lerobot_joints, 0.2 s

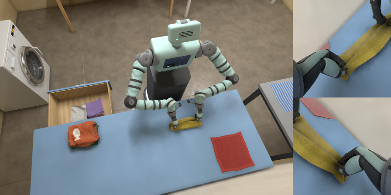R joints 65 45 -80 115 47 -91 124, 475 -79 822, 10 7 -99, 100 -1 10, 2, tips 14 34 103, 18 47 105, 4 49 104. L joints 52 46 -68 119 44 -94 114, 461 99 819, 9 -7 -99, -100 1 -9, 0, tips 14 -34 103, 17 -48 105, 3 -46 104. Torso joints 237. Base. Camera 808 -386 2147, -42 10 -90, 22 98 0
{"right_j1.pos": 65.2, "right_j2.pos": 44.8, "right_j3.pos": -80.2, "right_j4.pos": 114.9, "right_j5.pos": 46.6, "right_j6.pos": -90.7, "right_j7.pos": 123.7, "right_grip.pos": 2, "right_thumb_x.pos": 13.7, "right_thumb_y.pos": 33.8, "right_thumb_z.pos": 103.1, "right_index_x.pos": 17.5, "right_index_y.pos": 47.5, "right_index_z.pos": 104.9, "right_middle_x.pos": 3.8, "right_middle_y.pos": 48.9, "right_middle_z.pos": 104.3, "left_j1.pos": 52.3, "left_j2.pos": 45.9, "left_j3.pos": -67.9, "left_j4.pos": 118.9, "left_j5.pos": 43.6, "left_j6.pos": -93.7, "left_j7.pos": 113.8, "left_grip.pos": 0, "left_thumb_x.pos": 14.1, "left_thumb_y.pos": -34.3, "left_thumb_z.pos": 103.0, "left_index_x.pos": 17.4, "left_index_y.pos": -48.0, "left_index_z.pos": 104.9, "left_middle_x.pos": 2.8, "left_middle_y.pos": -45.9, "left_middle_z.pos": 104.1, "t1.pos": 237.3, "forward.pos": 0.0, "left.pos": 0.0, "turn_left.pos": 0.0}

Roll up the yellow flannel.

{"right_j1.pos": 63.0, "right_j2.pos": 44.2, "right_j3.pos": -81.5, "right_j4.pos": 115.3, "right_j5.pos": 37.8, "right_j6.pos": -91.9, "right_j7.pos": 126.7, "right_grip.pos": 0, "right_thumb_x.pos": 13.7, "right_thumb_y.pos": 42.8, "right_thumb_z.pos": 100.1, "right_index_x.pos": 17.5, "right_index_y.pos": 41.5, "right_index_z.pos": 101.9, "right_middle_x.pos": 3.8, "right_middle_y.pos": 45.9, "right_middle_z.pos": 103.3, "left_j1.pos": 49.9, "left_j2.pos": 45.6, "left_j3.pos": -69.1, "left_j4.pos": 119.3, "left_j5.pos": 34.0, "left_j6.pos": -92.8, "left_j7.pos": 115.4, "left_grip.pos": 0, "left_thumb_x.pos": 14.1, "left_thumb_y.pos": -42.3, "left_thumb_z.pos": 100.0, "left_index_x.pos": 17.4, "left_index_y.pos": -41.0, "left_index_z.pos": 101.9, "left_middle_x.pos": 3.8, "left_middle_y.pos": -43.9, "left_middle_z.pos": 103.1, "t1.pos": 237.1, "forward.pos": 0.0, "left.pos": -0.1, "turn_left.pos": 0.0}
